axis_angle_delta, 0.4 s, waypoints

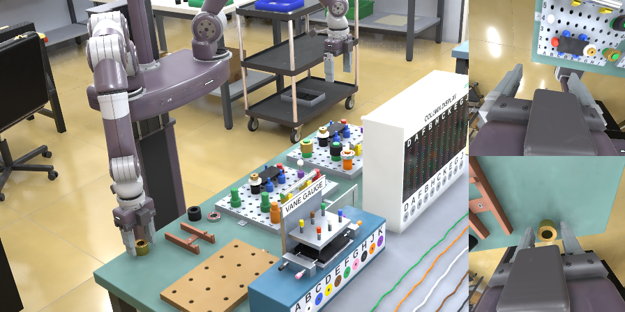R 366 -438 26, 0 1 -100, 0 -100 -1, 54. L 404 422 216, 0 0 -100, 0 -100 0, 94. Base. Camera 1440 -1141 892, -63 63 -46, 74 67 -10

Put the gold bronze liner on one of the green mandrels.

right position: 0.0 0.0 -0.5; rotation: -0.15 -0.11 0.98 0.5; gripper: 3.3
left position: 0.0 0.0 0.0
base: 0.0 0.0 0.0
